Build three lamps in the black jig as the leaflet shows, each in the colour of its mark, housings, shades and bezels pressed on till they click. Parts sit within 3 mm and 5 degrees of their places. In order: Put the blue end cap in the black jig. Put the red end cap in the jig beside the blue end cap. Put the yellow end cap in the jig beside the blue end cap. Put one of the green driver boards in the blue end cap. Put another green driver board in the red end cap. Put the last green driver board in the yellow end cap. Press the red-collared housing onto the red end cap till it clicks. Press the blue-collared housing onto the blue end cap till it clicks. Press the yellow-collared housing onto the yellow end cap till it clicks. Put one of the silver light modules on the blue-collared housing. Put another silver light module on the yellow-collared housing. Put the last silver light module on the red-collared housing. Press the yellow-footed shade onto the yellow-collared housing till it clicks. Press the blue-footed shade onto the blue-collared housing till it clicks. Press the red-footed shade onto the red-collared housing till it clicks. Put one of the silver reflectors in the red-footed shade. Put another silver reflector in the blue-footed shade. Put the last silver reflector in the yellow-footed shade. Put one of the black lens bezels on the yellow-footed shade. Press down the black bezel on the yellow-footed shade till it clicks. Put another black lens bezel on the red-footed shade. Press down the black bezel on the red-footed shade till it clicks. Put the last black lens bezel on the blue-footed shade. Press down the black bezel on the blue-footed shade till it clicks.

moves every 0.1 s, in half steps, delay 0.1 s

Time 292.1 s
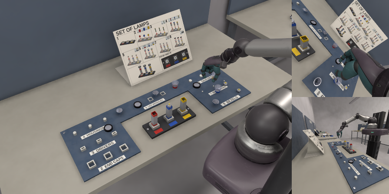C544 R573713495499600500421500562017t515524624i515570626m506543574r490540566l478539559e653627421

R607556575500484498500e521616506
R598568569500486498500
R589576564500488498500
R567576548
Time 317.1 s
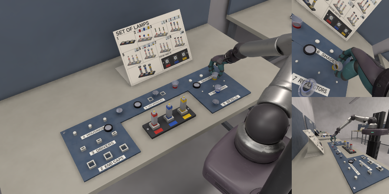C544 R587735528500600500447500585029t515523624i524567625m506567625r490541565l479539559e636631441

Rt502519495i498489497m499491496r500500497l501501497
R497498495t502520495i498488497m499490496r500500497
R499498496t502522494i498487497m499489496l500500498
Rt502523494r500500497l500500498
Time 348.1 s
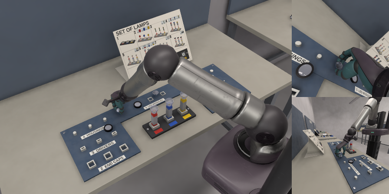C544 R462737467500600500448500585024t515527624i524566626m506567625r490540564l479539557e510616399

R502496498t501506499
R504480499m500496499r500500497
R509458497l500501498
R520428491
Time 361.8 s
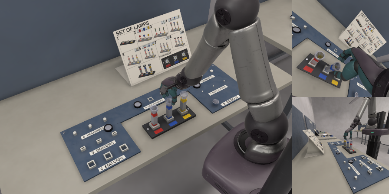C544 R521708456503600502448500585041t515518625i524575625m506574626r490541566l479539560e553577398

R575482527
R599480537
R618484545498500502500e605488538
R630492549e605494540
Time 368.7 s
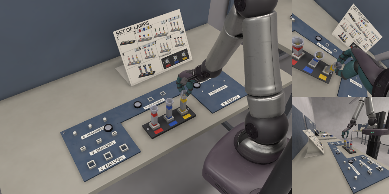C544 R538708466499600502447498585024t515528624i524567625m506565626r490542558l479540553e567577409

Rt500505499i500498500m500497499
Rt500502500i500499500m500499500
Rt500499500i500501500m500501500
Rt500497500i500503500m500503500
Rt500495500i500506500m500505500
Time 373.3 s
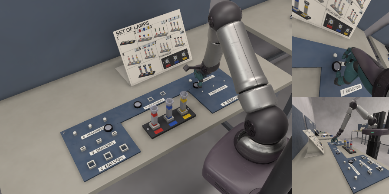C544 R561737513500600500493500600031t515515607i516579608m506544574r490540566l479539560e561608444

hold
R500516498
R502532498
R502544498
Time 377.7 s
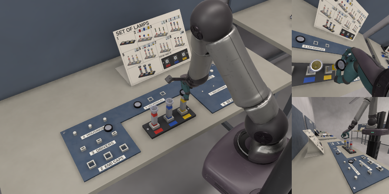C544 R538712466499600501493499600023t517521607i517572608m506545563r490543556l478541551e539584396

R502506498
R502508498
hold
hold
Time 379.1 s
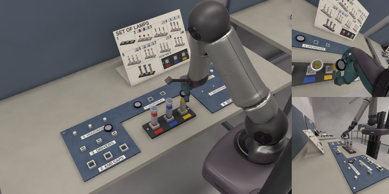C544 R538714466499600501493499600030t515516608i516576608m506545563r490543556l478541551e538585397

R502496500m500500506r500498507l501498506
R502486500m500500506r500500504l500499504
R502480498m500500505r500500503l500500503
R503476496m500499504r500500502l500500502
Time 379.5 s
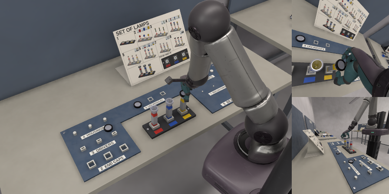C544 R538713466499600501493499600030t516516607i516577608m506544570r490541562l478539556e538584397

R507480483500500498500r500500502
R510486465m500500501r500500502l501500502
R511494457m500500501r500500502
R510500463l501500501
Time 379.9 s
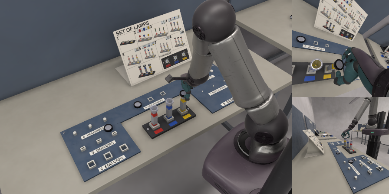C544 R538710464500600501493499600029t516516607i516577608m506543574r490541564l478539558e540582393

R508508477498500500500r500499501
R504516489
R505520495
R504522499
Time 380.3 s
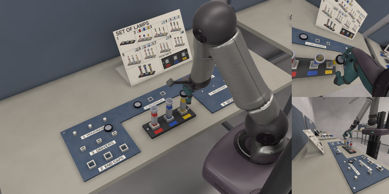C544 R539711460500600500493500600029t516516607i516577608m506543574r490540566l479539559e539582390

R502520498e478518512
R502522498i499502502e478518512
Ri499504503
R505518497
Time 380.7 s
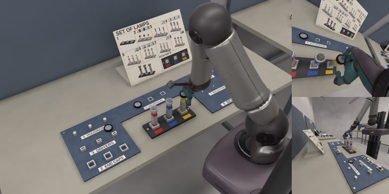C544 R539713460499600501493499600028t516516607i517574604m506543574r490540566l479539559e537584392

R505504497i498506505
R505486497i498506506
R503476496i498507507
R503480496
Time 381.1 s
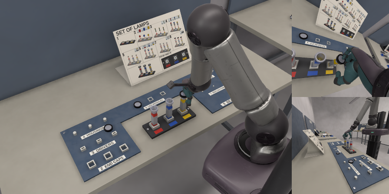C544 R539713460499600502493498600029t516516607i517576605m506543574r490540566l479539559e537584391

hold
Ri500498499
R502496500i501496497
hold
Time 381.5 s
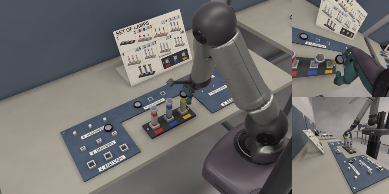C544 R539710459500600500493500600032t516516607i515582611m506543574r490540566l479539559e539582389

hold
hold
hold
hold
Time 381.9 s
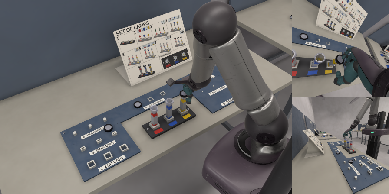C544 R539710459500600500493500600030t516516607i516578608m506543574r490540566l479539559e539582389

hold
R485496506500498500500t499499500i500501500
R463494514500496500500
R431492527500490500500
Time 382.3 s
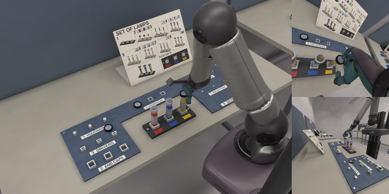C544 R538710460500600500493500600030t516516607i516578608m506543574r490540566l479539559e539582389

R407492535500484500500
R387496542500478500500
R379502544502474500500
R377510546500470500500
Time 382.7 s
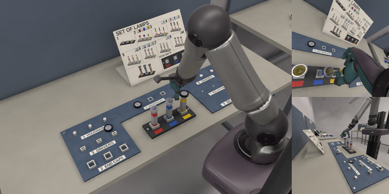C544 R523709465500600500484500599031t515515607i516579608m506543574r490540566l479539559e536584389

R375518544500468502500
R379530544500468502500
R383542543500466502500
R390560540502468502500
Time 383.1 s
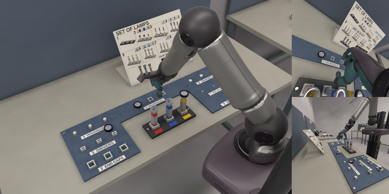C544 R504712473501600500467500595031t515515607i516579608m506543574r490540566l479539559e533588397

R400576538502468502500
R420592531502472502500
R439600522500478502500
R463594514500484502500
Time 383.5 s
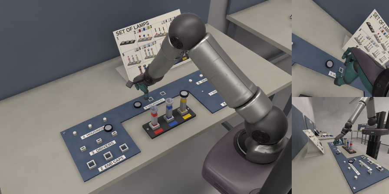C544 R488724478501600500452500588031t515515607i516579608m506543574r490540566l479539559e527599409

R481576507
R493548503
R498524500
hold
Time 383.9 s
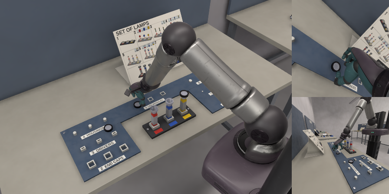C544 R484736480500600500447500585031t515515607i516579608m506543574r490540566l479539559e523609416

hold
hold
hold
R502516500
R502534500
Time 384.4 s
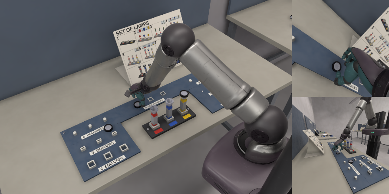C544 R484737480500600500447500585031t515515607i516579608m506543574r490540566l479539559e522610417

R502544498
R502542498t501505500i501495500
R502530498t501505499
R502518498
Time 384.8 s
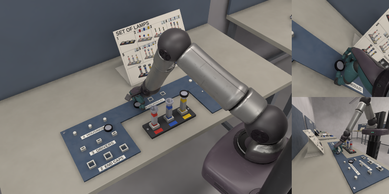C544 R484743480500600500447500585028t516517607i516577608m506543574r490540566l479539559e520615418

R502510500t500503500i500495500
Rt500503500i500495500
Rt500499500i500499500
Rt500503499i500497499m500500498r500500498l500500499
Rt501507498i501493498m500500497r500500497l500500497
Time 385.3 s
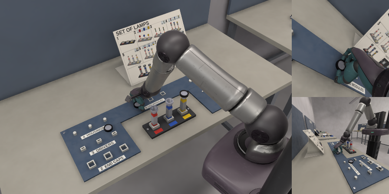C544 R484745480500600500447499585023t516520606i517572607m506543574r490540566l479539559e519617418

Rt501509498i501492498m500500497
Rt501509498i501491498m500500497r500500497
Rt501510498m500500497r500500497l501501498
Rm500500497l501501498
Ri501491498m500500497r500500497l501501498
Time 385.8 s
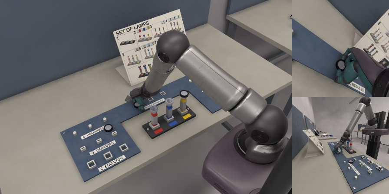C544 R484745480500600500447500585022t516521606i517572607m506544570r490540562l479540556e519617418

R504502499m500500497l500500498
R505486497m500500497r500501497l500500498
R507464495
R511428486m500500497l500501498
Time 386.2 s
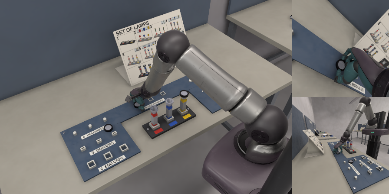C544 R484745480500600500447500585022t516521607i517572607m506544566r490540559l479540553e519616418

R517398472m500501498r499501498
R528380456
R536376441
R545380429i502490496m500501499r500502499l500501499
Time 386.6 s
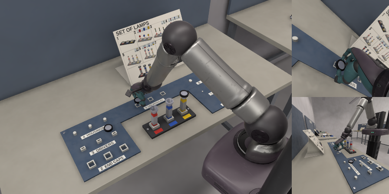C544 R486731476500600500447500585022t516521607i517572608m506544563r490541557l479541552e524605413

R551386417
R557398406500500502500
R562414399
R565446391
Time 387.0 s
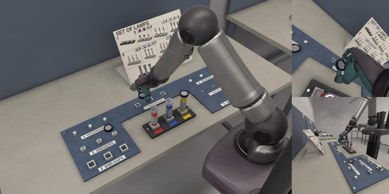C544 R493713464499600501447499585023t516521607i517572608m506545563r490543556l478542551e534588400

R565478395
R551514417
R533536449
R518536477
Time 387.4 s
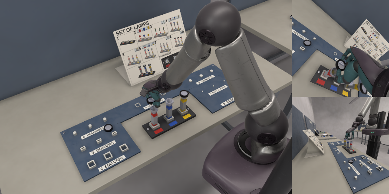C544 R502707448498600501447499585023t516521607i517572608m506545563r490543556l478542551e540580386

hold
R505508497498500500500
R504502499
hold
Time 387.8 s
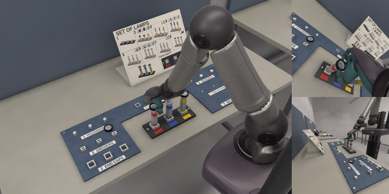C544 R504712445499600500447499585023t516521607i517572608m506545563r490543556l478542551e537582386

hold
hold
R502500498505500505500e488506488
R504500499509500508500e481510481
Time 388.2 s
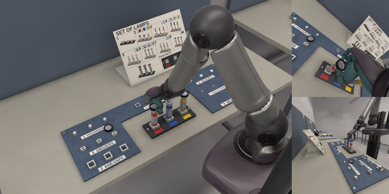C544 R504712445499600500447500585023t516521607i517572608m506545563r490543556l478542551e537582386

R504502499
R502504500505500505500
R502506500
R504508501
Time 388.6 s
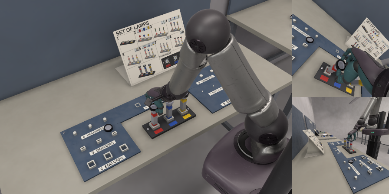C544 R504712445496600504447495585023t516521607i517572608m506545563r490543556l478542551e535584384

hold
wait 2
R502498498
hold
Rt501505499i501495499
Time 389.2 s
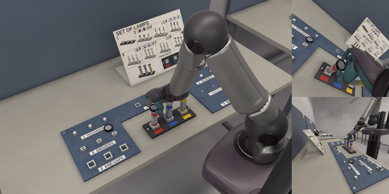C544 R504713445495600504447494585023t516521607i517572608m506545563r490543556l478542551e534585384

Rt500501500i500499500
Rt500498500i500502500
Rt499495500i499505499
Ri499505500
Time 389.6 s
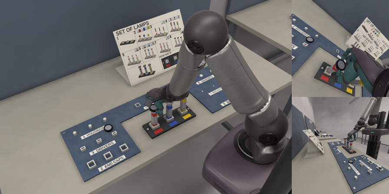C544 R504713445495600504447494585024t516520607i517573608m506545563r490543556l478542551e534585384

Ri499504500m500499502r500499501l500499501
Rm500499505r500499502l501497503
Rm500500506r500498506l501497506
R502494500m500500506r500499504l500499504
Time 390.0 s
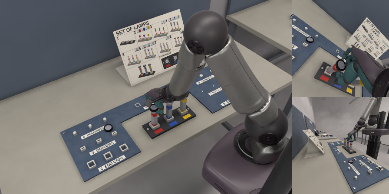C544 R504713445495600504447494585030t515516607i516578608m506544566r490542557l478540552e534585384

R502486500m500500506r500497504l500500502
R504480499500500498500m500499505r500499505l500500502
R504476499497500495500
R514480488495500493500
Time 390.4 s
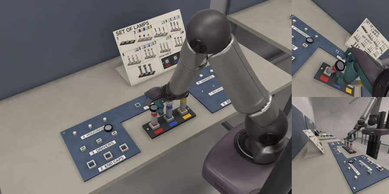C544 R504711445496600504447494585030t515516607i516578608m506544573r490540564l478539557e535584384

R524486476493500493500m500500501l500500502
R532494469r500500501
R527502472
R517508483l501500501
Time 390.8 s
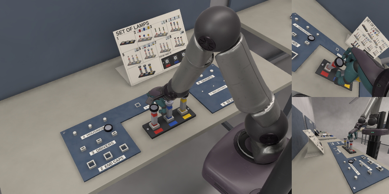C544 R507710442499600501447499585030t515516607i516578608m506544574r490540566l478539559e539581381

R510514491
R507520497
R504522499
R504520499
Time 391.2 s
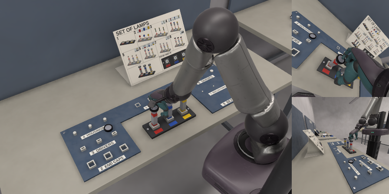C544 R508712440499600501447499585029t515516607i516577607m506544574r490540566l479539559e538581381

R504520499
R504520499
Ri499504504
R505504497
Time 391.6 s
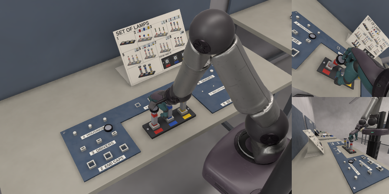C544 R508713440498600502447498585028t515516607i517574604m506544574r490540566l479539559e536582382

R507484497i498506506
R507474497i498506506
R504478499496500497500i499505504
hold
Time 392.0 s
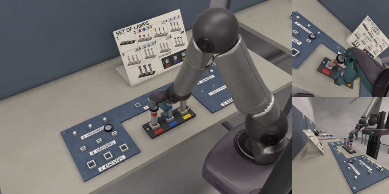C544 R508711440499600501447498585030t515516607i516579609m506544574r490540566l479539559e538581381

Ri500498498
Ri501497498
hold
hold
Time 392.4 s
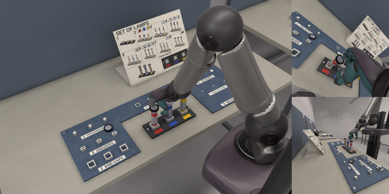C544 R508710440500600500447500585030t515516607i516579608m506544574r490540566l479539559e540580381

hold
hold
R504498501
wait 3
R481496503500502500500t500499501i499501500
R455494504500506500500
R416494506500514500500
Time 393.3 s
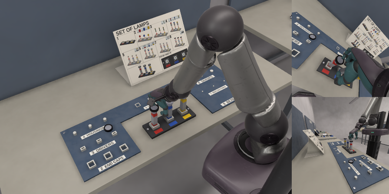C544 R507709440500600500448500585030t515516607i516578608m506544574r490540566l479539559e540580381

R387498507500524500500
R365506507500534500500
R355514508502542500500
R353524505502546500500
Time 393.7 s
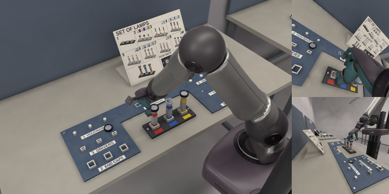C544 R490710442500600499460501592031t515515608i516579608m506544574r490540566l479539559e530587371

R353536505502548500500
R361552505502548502500
R371570504502546502500
R392592504502540500500
